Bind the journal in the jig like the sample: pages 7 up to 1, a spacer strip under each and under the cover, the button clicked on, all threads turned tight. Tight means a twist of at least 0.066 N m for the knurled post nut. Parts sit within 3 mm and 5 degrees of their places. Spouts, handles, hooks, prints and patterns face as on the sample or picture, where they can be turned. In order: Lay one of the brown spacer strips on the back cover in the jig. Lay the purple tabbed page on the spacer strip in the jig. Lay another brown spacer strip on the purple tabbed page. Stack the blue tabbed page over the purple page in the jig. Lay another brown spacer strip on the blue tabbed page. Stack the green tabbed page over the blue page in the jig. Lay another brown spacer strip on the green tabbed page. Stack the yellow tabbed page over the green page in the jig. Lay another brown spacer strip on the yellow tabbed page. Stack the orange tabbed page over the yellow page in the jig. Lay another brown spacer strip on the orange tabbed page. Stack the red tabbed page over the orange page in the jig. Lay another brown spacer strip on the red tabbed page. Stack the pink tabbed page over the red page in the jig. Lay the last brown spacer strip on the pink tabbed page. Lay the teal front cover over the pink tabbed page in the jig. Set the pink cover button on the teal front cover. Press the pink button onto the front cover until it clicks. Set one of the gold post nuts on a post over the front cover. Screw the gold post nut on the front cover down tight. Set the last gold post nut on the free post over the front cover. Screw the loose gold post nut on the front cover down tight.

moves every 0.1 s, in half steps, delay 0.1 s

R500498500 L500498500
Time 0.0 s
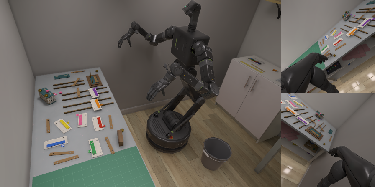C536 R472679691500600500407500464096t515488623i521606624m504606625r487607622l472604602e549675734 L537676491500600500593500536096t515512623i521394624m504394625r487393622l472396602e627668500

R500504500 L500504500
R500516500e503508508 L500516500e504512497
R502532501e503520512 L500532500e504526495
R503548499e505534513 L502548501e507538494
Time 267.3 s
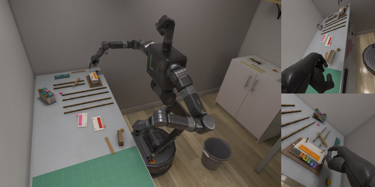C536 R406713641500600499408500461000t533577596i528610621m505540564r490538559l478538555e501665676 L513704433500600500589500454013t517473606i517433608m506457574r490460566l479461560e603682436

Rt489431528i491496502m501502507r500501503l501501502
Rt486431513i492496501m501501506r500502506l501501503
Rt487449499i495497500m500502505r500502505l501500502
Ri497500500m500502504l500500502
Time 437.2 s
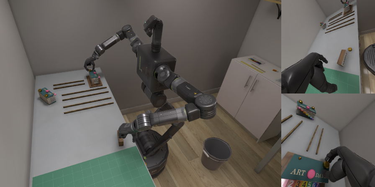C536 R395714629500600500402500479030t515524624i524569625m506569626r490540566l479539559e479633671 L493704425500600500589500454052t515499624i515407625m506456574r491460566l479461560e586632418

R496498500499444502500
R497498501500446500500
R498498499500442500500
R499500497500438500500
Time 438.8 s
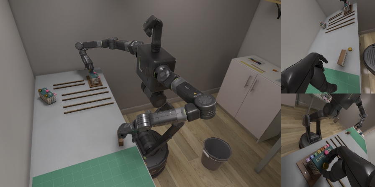C536 R394714629500600499574500432030t515524624i524569625m506569626r490540566l479539559e448655649 L493704425500600500589500454052t515499624i515407625m506456574r491460566l479461560e586632418

Rt500505500i500495500m500494500
R500502500500500500500t500505500i500495500
Rt501500500i500495500m500494500
Rt500499500i500495500m500494500
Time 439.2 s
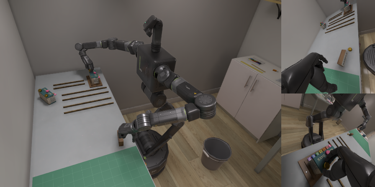C536 R394715629500600500575500433022t515527625i524564626m506564626r490540566l479539559e447656648 L493704425500600500589500454052t515499624i515407625m506456574r491460566l479461560e586632418

Ri500495500m500499500
Ri500494500m500500499
Rt500506499i500499499m500496498r500500499
Rt501511498i499498499m500493498r500500497l500500498
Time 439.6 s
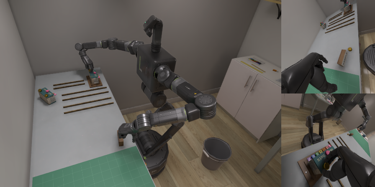C536 R395715629500600500575500433021t515526625i524560626m506562626r490540566l479539559e447656648 L493704425500600500589500454052t515499624i515407625m506456574r491460566l479461560e586632418

Ri499498498l501500497
Ri499496499r500500497
Rr500500497l501501498
Ri499495499r500500497l501500498
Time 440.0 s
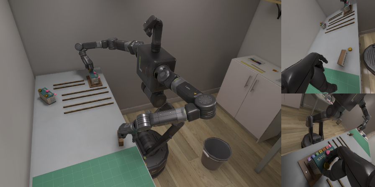C536 R395715629500600500575500433019t515527625i524561626m507562626r490540562l479540556e447656648 L493704425500600500589500454052t515499624i515407625m506456574r491460566l479461560e586632418

Rr500500497l500500498
hold
Rr500501497l500500498
R498500499500508500500
R498500499501526498500
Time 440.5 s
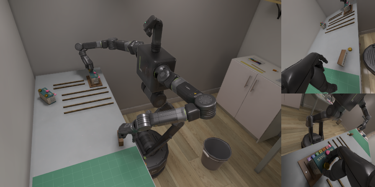C536 R394715629499600500573500432019t515527625i524561626m507562626r490541558l479540553e448656648 L493704425500600500589500454052t515499624i515407625m506456574r491460566l479461560e586632418

R497500501501552498500r500501499l500501499
R497500501500582500500
R497500501500604500500
R499500502500614500500t501511497m499493497r500501499l500501499
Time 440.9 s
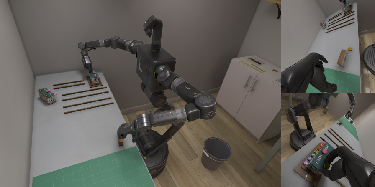C536 R394715629500600501531501405019t515527625i524561626m507562626r490541557l478541552e456653657 L493704425500600500589500454052t515499624i515407625m506456574r491460566l479461560e586632418

R499500502500620500500t501512497i499495498
R499500502500620500500t501512497i499494498m499492497l500501499
R497500501499610502500m500492497r499501499
R497500501499592502500
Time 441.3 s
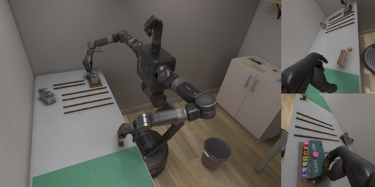C536 R394715629501600501453501412018t515528624i524561625m506561626r490542556l478542551e472641668 L493704425500600500589500454052t515499624i515407625m506456574r491460566l479461560e586632418

R499500502500574500500e536470517
R499502502500566500500
R499502502500562500500
R500502500500558500500t500510497i499495498m500493497
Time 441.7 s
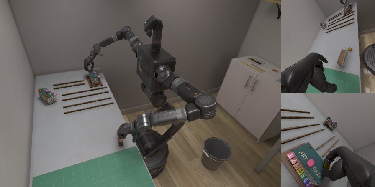C536 R394715629500600500417501444018t515528624i524561625m506561626r489543556l478542551e478636670 L493704425500600500589500454052t515499624i515407625m506456574r491460566l479461560e586632418

R500502500500558500500t501511497i499494498
R500500500500556500500t501512497
R499500502500560500500m499492497
R499502502500566500500
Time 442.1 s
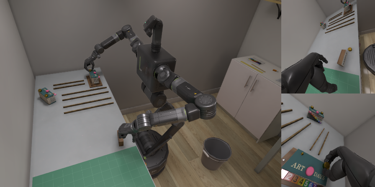C536 R394715629501600500402500480018t516528624i524561625m507561626r489543556l478542551e479634670 L493704425500600500589500454052t515499624i515407625m506456574r491460566l479461560e586632418

R499502502500572500500t500510497m499493497
R496500503502582501500t500511497m500492497
R496500503503598499500
R498500504500612500500
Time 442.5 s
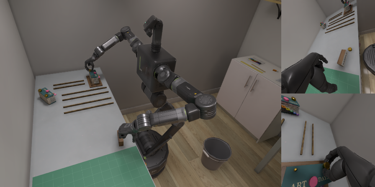C536 R394715629500600500407500536018t516528624i524560625m507561626r489543556l478542551e474640669 L493704425500600500589500454052t515499624i515407625m506456574r491460566l479461560e586632418

R499502502500618500500
R499500502503620499500
R502500501501618498500
R502500501501606498500e437548446
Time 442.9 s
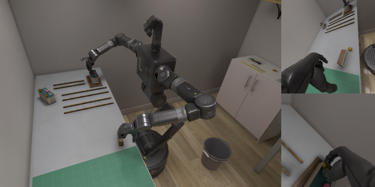C536 R394715629500600499463500593018t515528624i524560625m507561626r489543556l478542551e460654660 L493704425500600500589500454052t515499624i515407625m506456574r491460566l479461560e586632418

R502500501501580498500
R500500500503550499500t500508498i499497499m500496498
R502500501501524498500t500501500i500499500m500499500
Rt500499500i500501500m500501500
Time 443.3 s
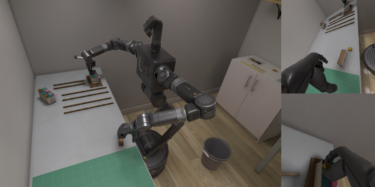C536 R394716629500600500503500600019t515527624i524560625m507561626r489543556l478542551e453658653 L493704425500600500589500454052t515499624i515407625m506456574r491460566l479461560e586632418

Rt500499500i500502500m500501500
Rt500498500i500502500m500502500
Rt500498500i500503500m500503500
Rt500496500i500506500m500508500r500499502l500499502
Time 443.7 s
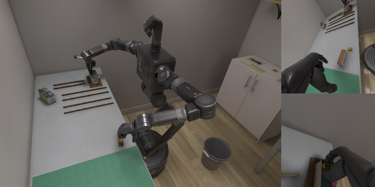C536 R394716630500600500503500600024t515524624i524563625m507563626r489543556l478542551e453658653 L493704425500600500589500454052t515499624i515407625m506456574r491460566l479461560e586632418

Rt500497500i500506500m500506499r501497504l501498503
R498498499t500499500r500498506l501498506
Rt500502500r500499504l501499503
R498496499500494500500m499500500
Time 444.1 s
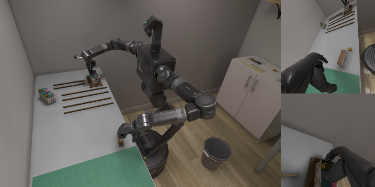C536 R394716630500600500503500600032t515522624i524569625m507569625r490540562l478540556e453658653 L493704425500600500589500454052t515499624i515407625m506456574r491460566l479461560e586632418

R501492498500478500500t500502500r500500502l500500502
R501490498500452500500
R500494500499420502500r500500502
R500498500499398502500r500500502l500500502
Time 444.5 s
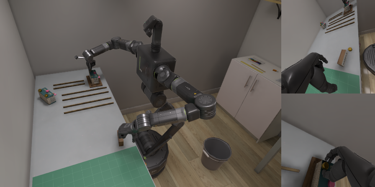C536 R394714629500600500472500596030t515524624i524569625m506569625r490540564l478539558e458654658 L493704425500600500589500454052t515499624i515407625m506456574r491460566l479461560e586632418

R502498501500386500500r500500502
R500498500500382500500l501500501
R500498500498382499500r500500501
R498498499497386501500
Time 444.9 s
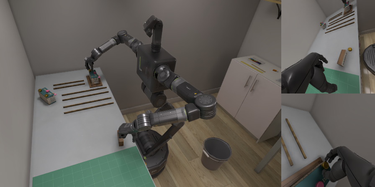C536 R394715629501600501411501546030t515524624i524569625m506569625r490540566l479539559e472641668 L493704425500600500589500454052t515499624i515407625m506456574r491460566l479461560e586632418

R498498499497404501500
R498500499497418501500
R498500499497426501500
R497498501499434502500
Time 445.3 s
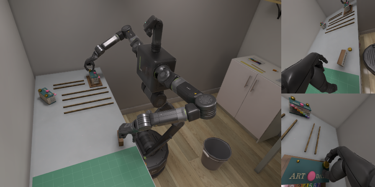C536 R395715629501600500401501486030t515524624i524569625m506569625r490540566l479539559e479633670 L493704425500600500589500454052t515499624i515407625m506456574r491460566l479461560e586632418

R497498501499442502500
R497498501500446500500
R497498501500444500500
R497498496500440500500
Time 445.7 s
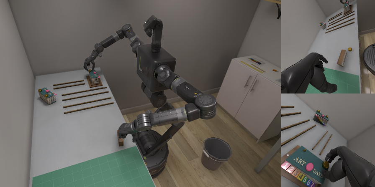C536 R394714630501600500414501449030t515524624i524569625m506569625r490540566l479539559e479633670 L493704425500600500589500454052t515499624i515407625m506456574r491460566l479461560e586632418

R497500496500438500500
R499500497500434500500
R499498497500426500500
R499498497499408502500
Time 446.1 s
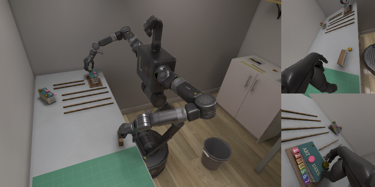C536 R394714630500600501445501416030t515524624i524569625m506569625r490540566l479539559e474639669 L493704425500600500589500454052t515499624i515407625m506456574r491460566l479461560e586632418

R497498496497392501500
R499500497500384500500
R499500497500382500500
R498500499503384499500e411546427
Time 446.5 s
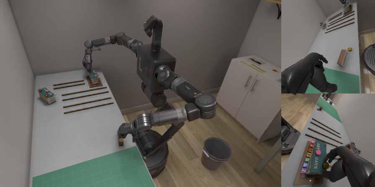C536 R394714629499600499519500402030t515524624i524569625m506569625r490540566l479539559e460652660 L493704425500600500589500454052t515499624i515407625m506456574r491460566l479461560e586632418

R498498499503390499500
R498498499503416499500
R502502501503444499500
R501504503503474499500
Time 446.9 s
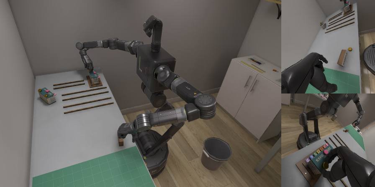C536 R394714629500600499572499430030t515524624i524569625m506569625r490540566l479539559e448656649 L493704425500600500589500454052t515499624i515407625m506456574r491460566l479461560e586632418

R501506503t500504500i500496500m500496500
Rt500505500i500495500m500495500
R500502500502500501500t500505500i500495500m500495500
Rt500505500i500495500m500495500
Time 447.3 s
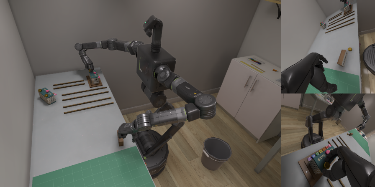C536 R394715629500600500574500433022t515528625i524564625m506565626r490540566l479539559e447657648 L493704425500600500589500454052t515499624i515407625m506456574r491460566l479461560e586632418

Rt500499500i500495500m500499500
Rt500502499i499499499m500498499
Rt500507498i499498499m500497498r500500499l500500499
Rt501511497i499497499m500495498r500500497l500500497
Rt500509498m500496498
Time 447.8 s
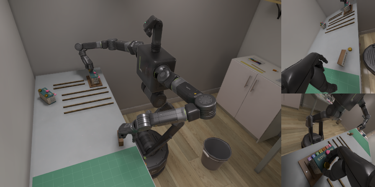C536 R394715629500600500574500433019t515529624i524563625m506564625r490540565l479540558e447657648 L493704425500600500589500454052t515499624i515407625m506456574r491460566l479461560e586632418

Rr500500497
Rr500500497l501501498
Rl501501498
Rr500500497l501501498
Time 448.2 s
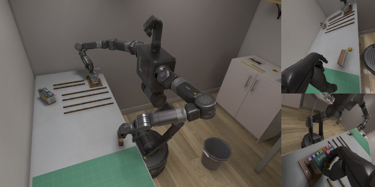C536 R394715629500600500574500433019t515529624i524563626m506564625r490540561l479540555e447657648 L493704425500600500589500454052t515499624i515407625m506456574r491460566l479461560e586632418

Rl500500498
R501498498500512500500r500501497l500500498
R499498497498530499500
R500500500498562499500m500496499l500501498
R500500500500590500500
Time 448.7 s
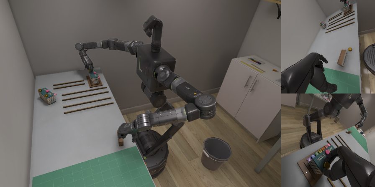C536 R394715629500600500564500423019t515529624i524562625m506564625r490541558l479541553e451656651 L493704425500600500589500454052t515499624i515407625m506456574r491460566l479461560e586632418

R503498499500610500500t501509498m500495499r500501499
R503498499500618500500i499495498m500494498
R501500498500618500500t502511497r500501499
R501500498500620500500r499501499
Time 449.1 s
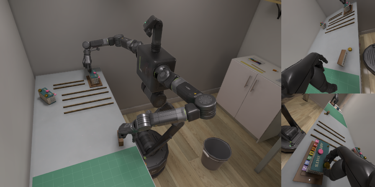C536 R394715629500600500494500400019t515530624i524562625m506564626r490542557l478541551e467647665 L493704425500600500589500454052t515499624i515407625m506456574r491460566l479461560e586632418

R501500498500606500500m500494498
R501500498500586500500r500501499
R499500497500568500500e530470512
R498500499500562500500
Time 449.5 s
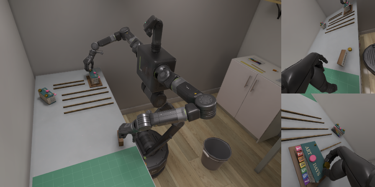C536 R395716629501600500432501426018t515530624i524562625m506564625r490543556l478542551e476636669 L493704425500600500589500454052t515499624i515407625m506456574r491460566l479461560e586632418

R498500499500560500500
R499500497500556500500t501508498i499496499
R499500497500552500500t500506498m500495498
R499500497500552500500t500507498
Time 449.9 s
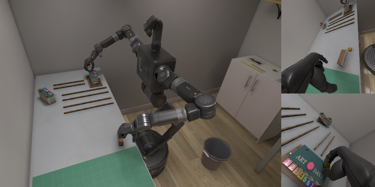C536 R394715629501600500409501458019t515530624i524563625m506564625r490543556l478542551e478633670 L493704425500600500589500454052t515499624i515407625m506456574r491460566l479461560e586632418

R499500497500558500500t501509498
R498500499500568500500t502510498m499494498
R496500498500576500500t502511498i499495499m499493498
R496500498502586501500
